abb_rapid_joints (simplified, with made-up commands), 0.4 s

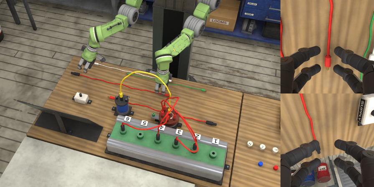R joints 12 -18 61 70 24 -123 33, 493 -370 944, 14 -36 -92, 98 -9 18, 25, tips 19 -21 147, 18 20 147, -18 20 147, -18 -20 147. L joints -18 -15 63 54 45 -127 63, 471 68 876, 0 0 -100, -100 0 0, 22, tips 19 19 147, 18 -19 147, -18 -19 147, -18 19 147. Torso joints 766. Base. Camera 1538 307 2252, -58 -20 -79, -30 95 -2
T_ROB_R: MoveAbsJ [12.3,-17.8,60.8,69.6,23.8,-123.1,32.5], v10, fine, tool0;
T_ROB_R: g_MoveTo 25.1;
T_ROB_R: Set_thumb [18.6,-20.8,147.0];
T_ROB_R: Set_index [18.4,20.4,146.8];
T_ROB_R: Set_middle [-18.4,20.1,146.8];
T_ROB_R: Set_ring [-18.4,-20.2,146.6];
T_ROB_L: MoveAbsJ [-18.3,-15.3,62.7,54.3,45.2,-126.8,63.2], v10, fine, tool0;
T_ROB_L: g_MoveTo 22.4;
T_ROB_L: Set_thumb [18.6,19.0,146.8];
T_ROB_L: Set_index [18.4,-19.5,146.7];
T_ROB_L: Set_middle [-18.4,-19.1,146.8];
T_ROB_L: Set_ring [-18.4,19.5,147.0];
Set_torso [765.8];
Set_base [0.0,0.0,0.0];

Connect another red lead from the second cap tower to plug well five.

T_ROB_R: MoveAbsJ [7.1,-16.6,53.2,69.0,2.0,-117.5,27.0], v100, fine, tool0;
T_ROB_R: Set_index [18.4,20.5,146.7];
T_ROB_R: Set_middle [-18.4,20.2,146.8];
T_ROB_R: Set_ring [-18.4,-20.3,146.6];
T_ROB_L: g_MoveTo 22.1;
T_ROB_L: Set_thumb [18.6,18.8,146.7];
T_ROB_L: Set_index [18.4,-19.7,146.9];
T_ROB_L: Set_middle [-18.4,-19.0,146.9];
T_ROB_L: Set_ring [-18.4,20.2,146.6];
